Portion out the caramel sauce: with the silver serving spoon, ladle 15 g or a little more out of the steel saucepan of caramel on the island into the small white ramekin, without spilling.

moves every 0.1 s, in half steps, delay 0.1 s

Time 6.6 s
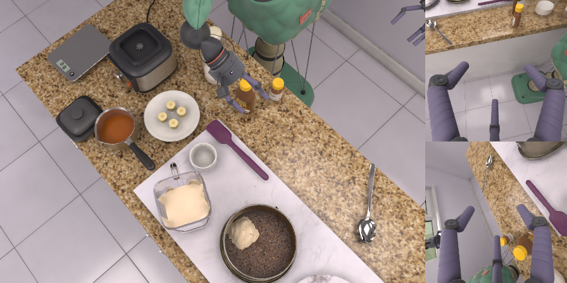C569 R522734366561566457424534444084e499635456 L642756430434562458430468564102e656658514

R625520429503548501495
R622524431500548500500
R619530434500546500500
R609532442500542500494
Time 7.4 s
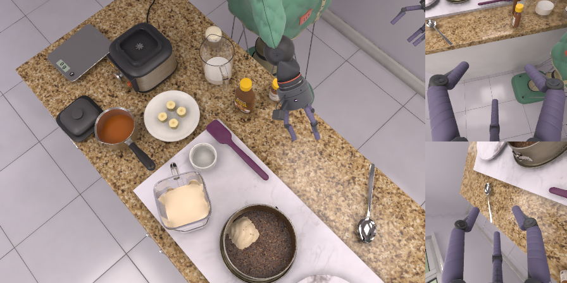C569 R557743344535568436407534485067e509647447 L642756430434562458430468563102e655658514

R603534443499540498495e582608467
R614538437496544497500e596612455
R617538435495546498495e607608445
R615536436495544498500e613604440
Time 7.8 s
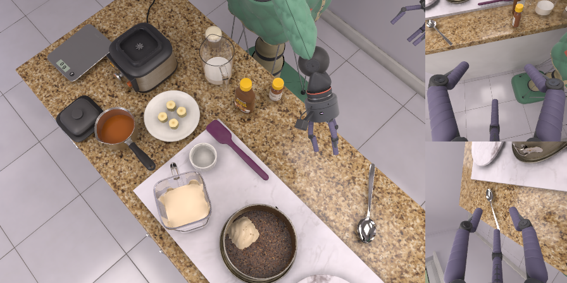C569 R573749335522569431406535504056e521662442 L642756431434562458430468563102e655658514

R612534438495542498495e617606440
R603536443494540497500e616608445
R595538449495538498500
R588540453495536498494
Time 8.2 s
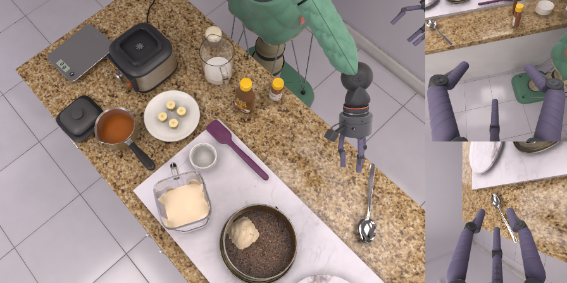C569 R590755324506567426410535525046e538677433 L642756430434562458430468563102e655658514

R581546457495534498500
R575552458495534498500
R568560461495532498497e602598450
R558568460495528498500e594594447
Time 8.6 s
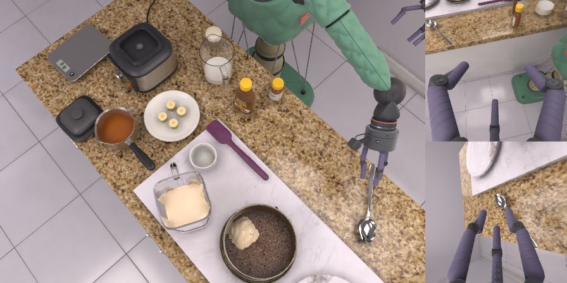C569 R603762316493566425416537541040e554691425 L642756431434562458430468563102e655658514

R547578461495524498500e584592449
R528586460496516500500e565590452
R510592459497510499500
R496592459
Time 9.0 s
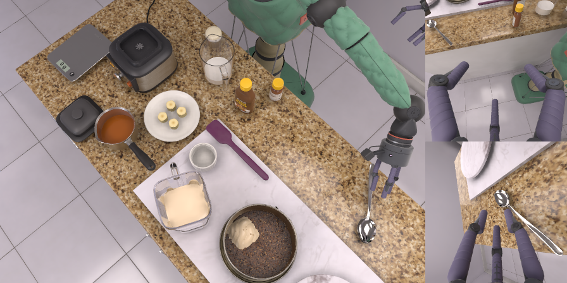C569 R612774310482565426423538551037e567704417 L642756431434562458430468563102e655657514

R491586462e520586469
R490570469e514570475
R490552478
R493530488
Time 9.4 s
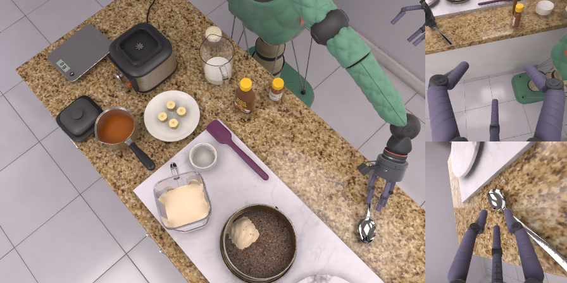C569 R612788303481565426424538553037e571717412 L642756431434562458430468563102e655658515

hold
hold
R496498502
hold
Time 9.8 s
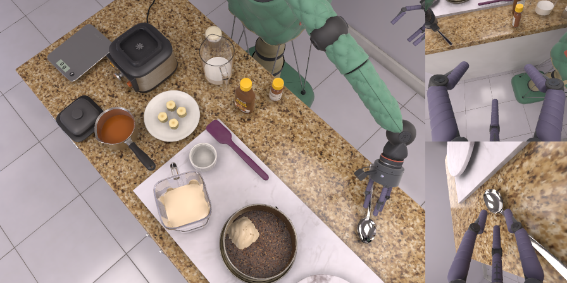C569 R611792301481564426424538553037e571720411 L642756431434562458430468564102e655658515

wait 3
R497494504
R497492506
hold
hold
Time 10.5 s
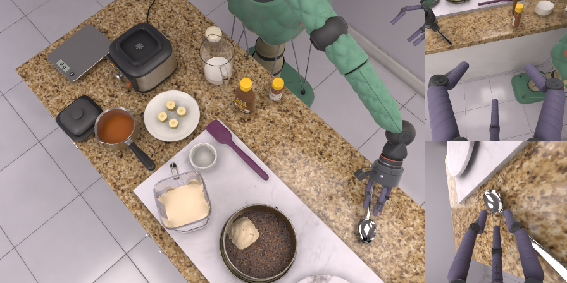C569 R611792301481564426424538553037e571720411 L642756431434562458430468564102e655658514

R497494504
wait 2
R496496502
R496500500
R496504497
R496508497
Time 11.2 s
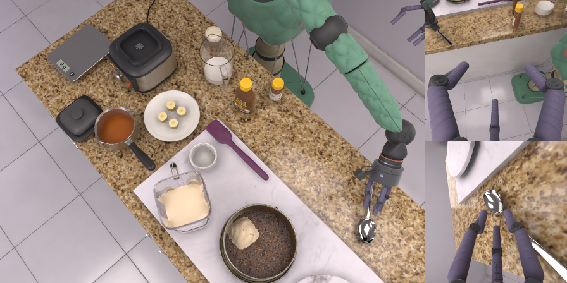C569 R611791302481564426424538553037e571720411 L642756431434562458430468564102e655658514

R495510496
R495510496
R495510496
R496510497
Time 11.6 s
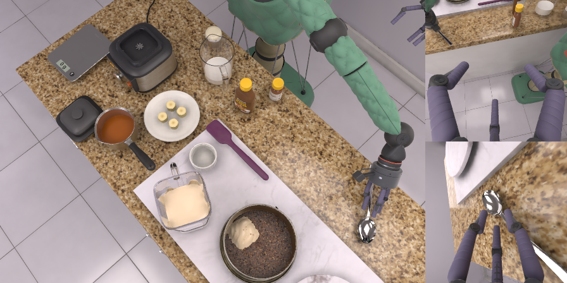C569 R610793300481564426424538553037e571722411 L642756431434562458430468564102e655658514

R496510497
R496510497
R497510499
R496510502e505514493
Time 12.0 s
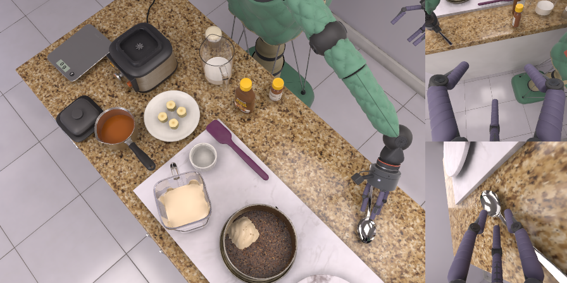C569 R610796299481564426424538553037e572725410 L642756431434562458430468564102e655658514

R497512504e503510494
R497510504e503508494
R497510504
R497510504
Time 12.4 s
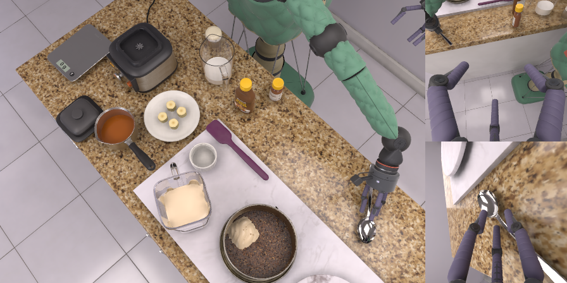C569 R610798299481564426424538553037e572726409 L642756431434562458430468564102e655658515

R498512505
R497510504
R497496504
hold
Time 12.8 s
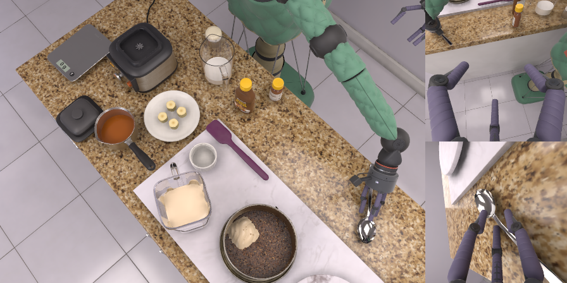C569 R610800299481564426424538553037e572727409 L642756431434562458430468564102e655658514

hold
hold
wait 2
R496494505500500500484
R494492506500500500490
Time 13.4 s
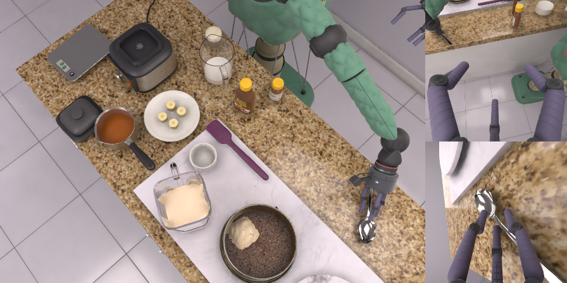C569 R610800299481564426424538553037e572727409 L642756431434562458430468564102e655658514

R494492506500500500471
hold
hold
hold
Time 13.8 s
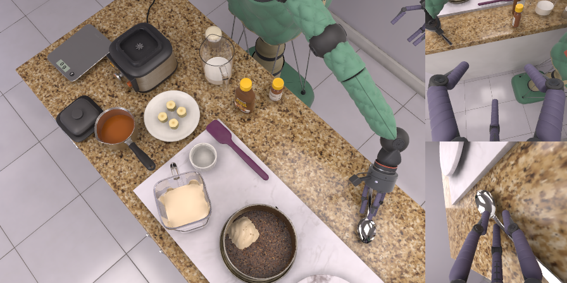C569 R609800299481564426424538553011e571726409 L642756431434562458430468564102e655658514

hold
R499494503
R499486503500500500496
R497476504
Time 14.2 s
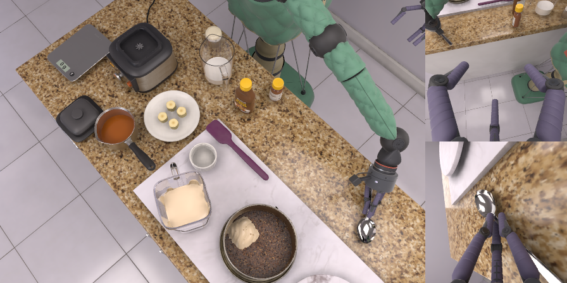C569 R610800299481564426424538553011e571726409 L642756431434562458430468564102e655658514

R492454506
R485432510500498500500
R474406516e470394491
R461386521501496502500
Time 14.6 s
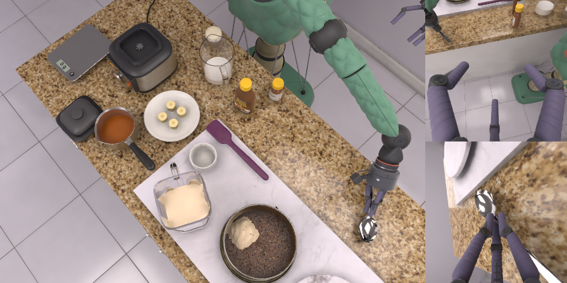C569 R608791300482564426424538552011e569716409 L642756430434562458430468564102e655658514

R449374527503496501500
R440370532503494501500
R428378539504494498500
R417392544504492500500
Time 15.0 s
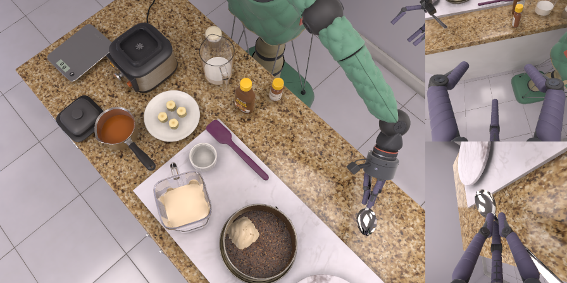C569 R601775303484565425422538550011e562699409 L642756431434562458430468564102e655658515

R398412552504492500500
R385428557504490500500
R376442561504490500500
R373446563504488500500
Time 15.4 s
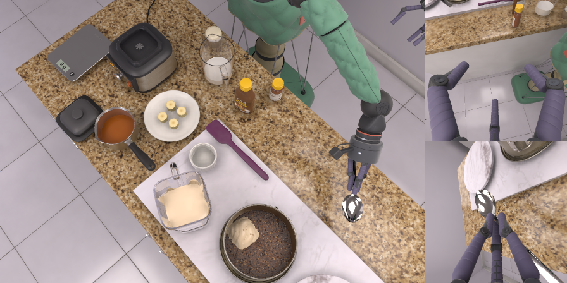C569 R586761311488566426420538547011e548679415 L642756431434562458430468564102e655658514

R371450564504488500500
R371450564504488500500
R371452564504488500500
R369454565505488502500
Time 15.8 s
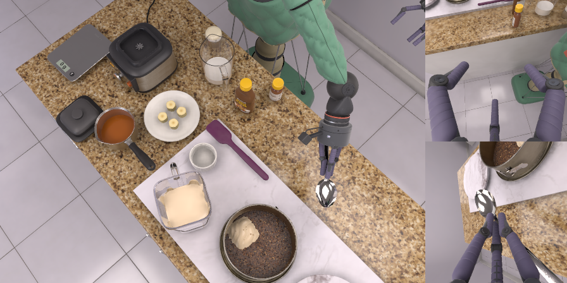C569 R566754320493567426417537542011e531665424 L642756430434562458430468564102e655658514

R368460563505488502500
R366468563507488501500
R365480561507488501500
R363488562504488500500
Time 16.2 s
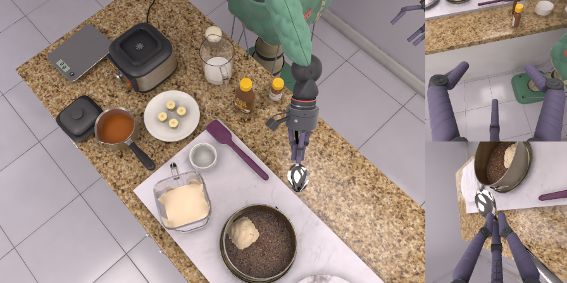C569 R546748330498569428414536537011e517655436 L642756431434562458430468564102e655658514

R361494563504488500500
R361496563504488500500
R361498563505488502500
R362498560505488502500
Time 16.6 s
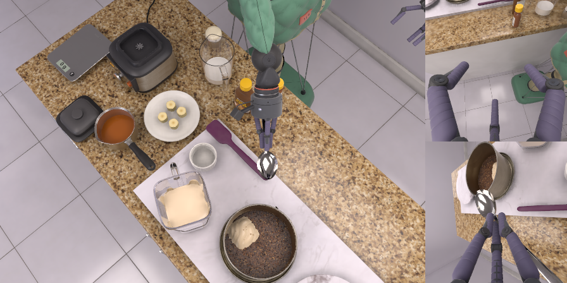C569 R525748339503571430412535532011e508650447 L642756430434562458430468564102e655658514

R362498560505488502500
R362496560504488500500
R362498560504488500500
R361498558505488502500
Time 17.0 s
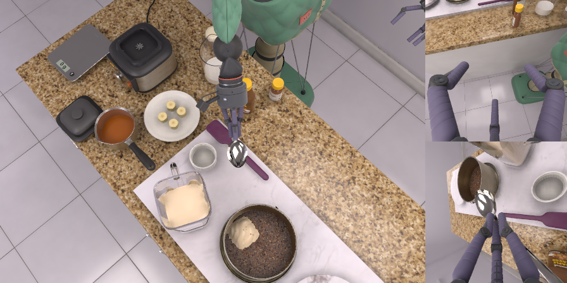C569 R503748348507573432410534527011e503647455 L642756430434562458430468564102e655658514

R362498556505488502500
R361498554505488502500
R361498554505488502500
R358496553504488503500
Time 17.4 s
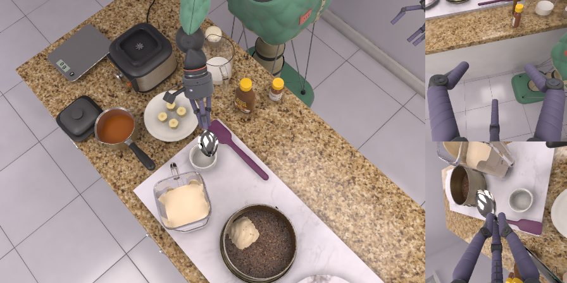C569 R482748356512575434408533521011e500645457 L642756430434562458430468564102e655658514

R358498553504488503500
R358498553504488503500
R362502551505488502500
R366506551505488502500
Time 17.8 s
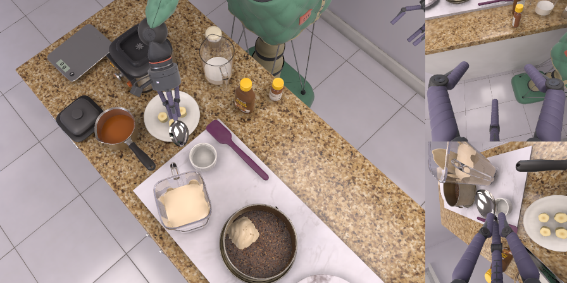C569 R459748364516576437407532515011e494646455 L642756430434562458430468564102e655658514

R373516547508488502500
R379528544509490504500
R386538541512490505500
R392544540512490505500
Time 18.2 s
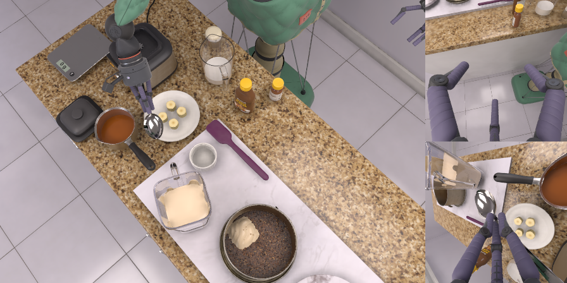C569 R440751371519579442405531511011e484651451 L642756430434562458430468564102e656658514

R395548538512492505500
R395548538513492507500
R395550538513492507500
R396548535513492507500
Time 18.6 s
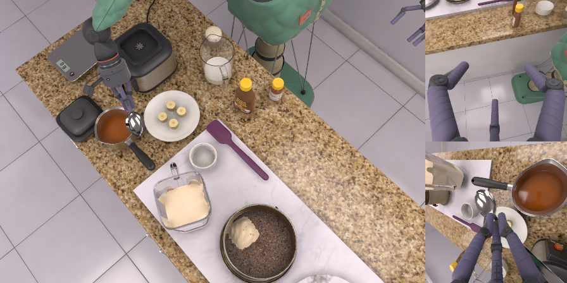C569 R421760377520584449404527507011e471661447 L642756430434562458430468564102e656658514

R398548534512492505500
R406546532512492505500
R422536528509494504500
R443526521506496503500
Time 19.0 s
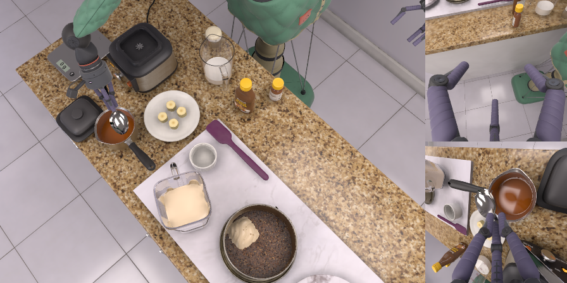C569 R407767381520587455403525505011e463669445 L642756430434562458430468564102e656658514

R466514513504498503500
hold
hold
hold
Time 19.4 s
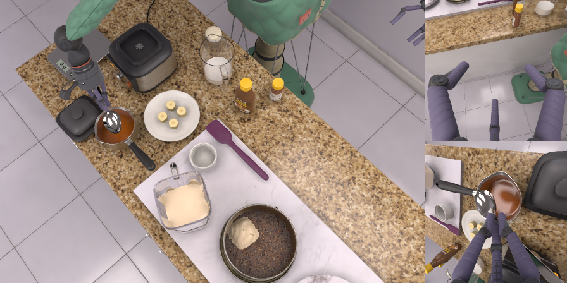C569 R402770383520588457403523504011e458675445 L642756430434562458430468564102e656658514

hold
hold
hold
R502496504
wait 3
R501502502
R503508501503500501500
R502522499504500503500
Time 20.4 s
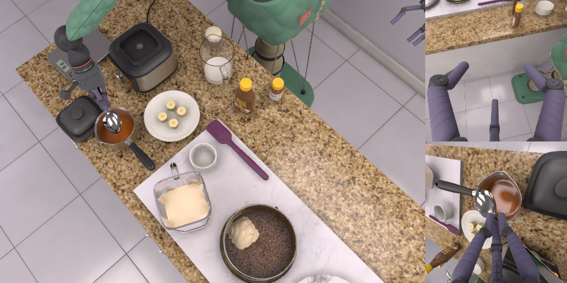C569 R402771383519588457403523504011e458675445 L642756430434562458430468564102e656658514

R503534496507500505500
R502546495509500504500
R501554493510500506500
R501556493510500506500
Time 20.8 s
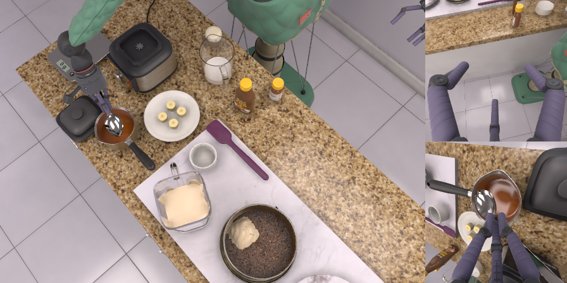C569 R402776382518590460402522505011e458678443 L642756430434562458430468564102e656658514

R502552492509500504500
R503544494506500503500
R503534496504500503500
R504526498
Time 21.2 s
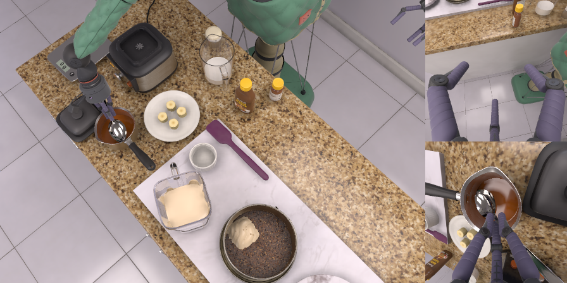C569 R402785380516593466402519506011e457684440 L642756430434562458430468564102e656658514

R502520499501500502500
R502512499
R502508499500500500514
hold
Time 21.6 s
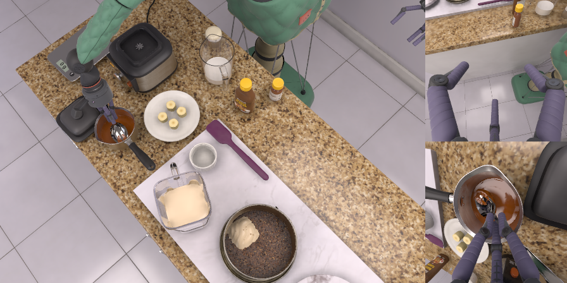C569 R403789380515593466402518506011e456685439 L642756430434562458430468564102e656658514

R501500502
hold
hold
hold
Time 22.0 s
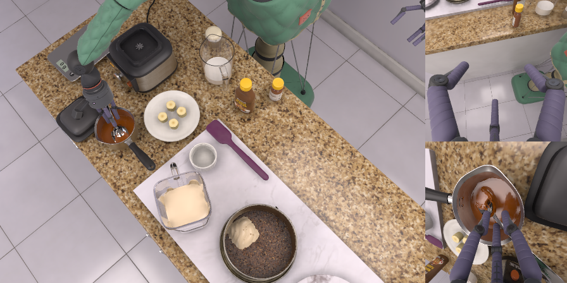C569 R403790379515593466402518506025e456686439 L642756430434562458430468564102e656658514

R500496504500500500503
R500488504
R500478504500500500508
R500462504500502500500
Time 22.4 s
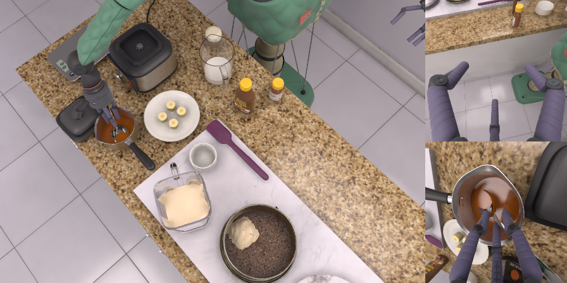C569 R403790379515593466402518506028e456686439 L642756430434562458430468564102e656658514

R498448505501506497507
R494446514501514497500
R486450525502522495504
R480466543502532492500
